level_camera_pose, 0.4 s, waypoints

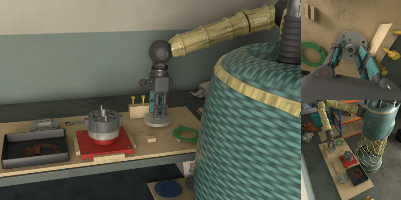R 47 574 1276, -1 100 0, -28 0 96, 42. Base. Camera 642, 1 38 92, 100 -3 0
R512644569499600500472500596042 B500500500

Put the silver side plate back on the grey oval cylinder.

R512647569499600500472500596042
